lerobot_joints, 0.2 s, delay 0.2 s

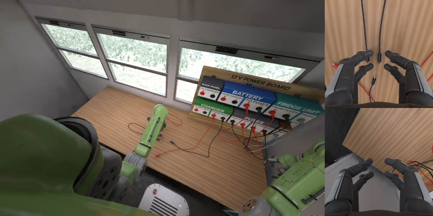R joints 33 -16 77 57 106 163 34, 423 -417 222, 0 0 -100, 76 64 0, 26, tips 19 -21 147, 18 21 147, -18 21 147, -18 -21 146. L joints 1 -7 33 79 44 -133 -133, 471 226 66, 0 8 -100, 100 1 0, 26, tips 18 21 147, 18 -21 147, -18 -21 147, -18 21 147. Torso joints 749. Base. Camera 104 30 832, 59 26 -76, 40 -92 0
{"right_j1.pos": 32.7, "right_j2.pos": -15.8, "right_j3.pos": 76.7, "right_j4.pos": 57.2, "right_j5.pos": 106.5, "right_j6.pos": 163.2, "right_j7.pos": 33.7, "right_grip.pos": 21, "right_thumb_x.pos": 18.6, "right_thumb_y.pos": -21.0, "right_thumb_z.pos": 146.7, "right_index_x.pos": 18.4, "right_index_y.pos": 21.0, "right_index_z.pos": 146.5, "right_middle_x.pos": -18.4, "right_middle_y.pos": 21.2, "right_middle_z.pos": 146.6, "right_ring_x.pos": -18.4, "right_ring_y.pos": -21.3, "right_ring_z.pos": 146.4, "left_j1.pos": 1.1, "left_j2.pos": -7.0, "left_j3.pos": 33.2, "left_j4.pos": 78.9, "left_j5.pos": 43.9, "left_j6.pos": -132.9, "left_j7.pos": -132.9, "left_grip.pos": 21, "left_thumb_x.pos": 18.4, "left_thumb_y.pos": 21.2, "left_thumb_z.pos": 146.6, "left_index_x.pos": 18.4, "left_index_y.pos": -20.9, "left_index_z.pos": 146.7, "left_middle_x.pos": -18.4, "left_middle_y.pos": -20.9, "left_middle_z.pos": 146.7, "left_ring_x.pos": -18.4, "left_ring_y.pos": 20.9, "left_ring_z.pos": 146.7, "t1.pos": 748.7, "forward.pos": 0.0, "left.pos": 0.0, "turn_left.pos": 0.0}

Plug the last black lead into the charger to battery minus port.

{"right_j1.pos": 32.7, "right_j2.pos": -16.1, "right_j3.pos": 78.7, "right_j4.pos": 55.7, "right_j5.pos": 105.8, "right_j6.pos": 164.0, "right_j7.pos": 32.9, "right_grip.pos": 21, "right_thumb_x.pos": 18.6, "right_thumb_y.pos": -21.0, "right_thumb_z.pos": 146.8, "right_index_x.pos": 18.4, "right_index_y.pos": 20.8, "right_index_z.pos": 147.0, "right_middle_x.pos": -18.4, "right_middle_y.pos": 20.9, "right_middle_z.pos": 146.5, "right_ring_x.pos": -18.4, "right_ring_y.pos": -21.2, "right_ring_z.pos": 146.3, "left_j1.pos": 1.4, "left_j2.pos": -5.4, "left_j3.pos": 29.1, "left_j4.pos": 78.8, "left_j5.pos": 40.4, "left_j6.pos": -127.8, "left_j7.pos": -136.8, "left_grip.pos": 20, "left_thumb_x.pos": 18.4, "left_thumb_y.pos": 20.5, "left_thumb_z.pos": 147.0, "left_index_x.pos": 18.4, "left_index_y.pos": -20.6, "left_index_z.pos": 146.8, "left_middle_x.pos": -18.4, "left_middle_y.pos": -20.6, "left_middle_z.pos": 146.8, "left_ring_x.pos": -18.4, "left_ring_y.pos": 20.6, "left_ring_z.pos": 146.8, "t1.pos": 742.9, "forward.pos": 0.2, "left.pos": 0.0, "turn_left.pos": 0.0}
